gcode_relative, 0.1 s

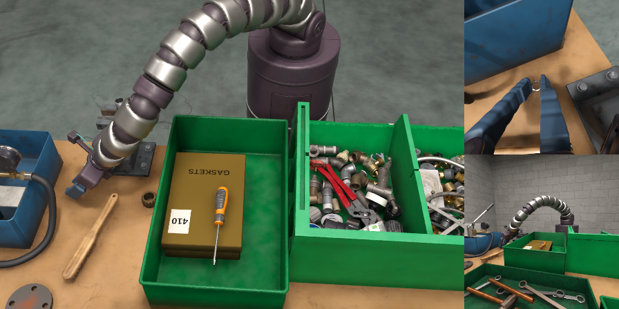R 472 -608 20, -13 -59 -80, -97 22 -1, 25. Camera 1275 -99 1127, -65 -5 -76, -7 100 -1

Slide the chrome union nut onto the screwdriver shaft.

G91 G1 X0.0 Y0.0 Z0.0 A0.0 B0.0 C0.0 S0.0
